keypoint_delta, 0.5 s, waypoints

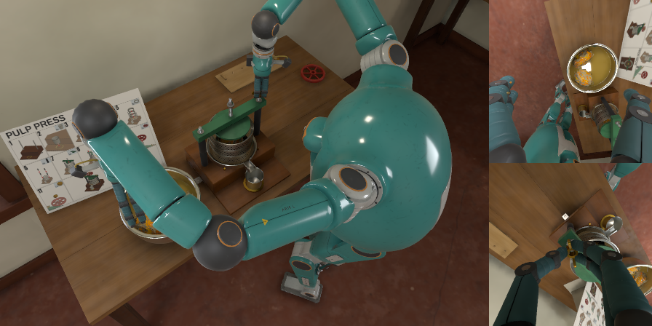R 64 814 825, 0 100 -1, -1 -1 -100, 6, tips 0 -12 145, 12 8 146, -12 13 147. L -248 712 408, 0 100 0, -38 0 93, 126, tips 0 88 137, 12 -87 139, -12 -87 139. Base. Camera 1104, 2 83 56, 100 -2 0

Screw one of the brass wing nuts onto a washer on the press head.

R499502499501501494501501506t500512495i500493497m500486494 L500500500t500499501i500501500m500501500 B500500500
